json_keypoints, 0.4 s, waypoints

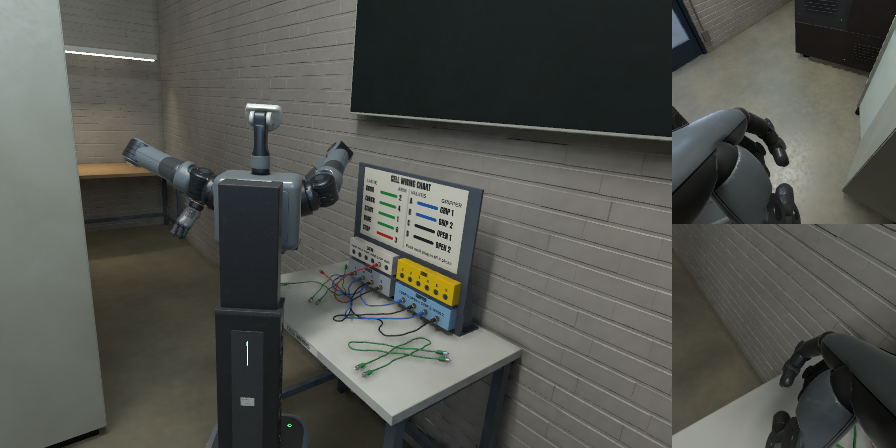R 444 -49 141, 5 26 -96, 92 -39 -5, 13, tips 17 26 108, 26 67 109, 6 44 75, -13 40 67. L 373 417 223, 23 44 -87, 97 -4 24, 8, tips 17 -29 107, 25 -64 108, 6 -43 74, -13 -40 67. Base. Camera -1366 -245 807, 96 -1 -27, 0 -100 6
{"right": {"points": [437.3, -79.6, 256.6, 428.5, -42.2, 141.7, 459.1, -55.0, 140.0], "thumb": [17.3, 25.8, 107.8], "index": [25.8, 67.2, 109.0], "middle": [5.6, 43.8, 75.0], "ring": [-13.1, 40.3, 66.6]}, "left": {"points": [345.4, 363.3, 327.3, 386.7, 416.0, 226.7, 359.9, 417.2, 220.2], "thumb": [17.1, -29.3, 107.4], "index": [25.5, -63.5, 108.4], "middle": [5.6, -43.3, 74.5], "ring": [-13.1, -39.9, 66.7]}, "base": [0.0, 0.0, 0.000]}

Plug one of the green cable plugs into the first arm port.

{"right": {"points": [495.4, -159.3, 314.9, 497.5, -128.7, 197.7, 519.1, -154.4, 196.2], "thumb": [17.5, 24.9, 107.2], "index": [25.7, 67.1, 108.9], "middle": [5.6, 43.9, 75.1], "ring": [-13.3, 40.2, 66.1]}, "left": {"points": [345.1, 363.6, 327.1, 386.9, 416.3, 226.8, 359.6, 417.5, 220.0], "thumb": [17.0, -29.3, 107.4], "index": [25.6, -63.5, 108.4], "middle": [5.6, -43.3, 74.6], "ring": [-13.0, -39.8, 67.3]}, "base": [0.0, 0.0, -0.001]}
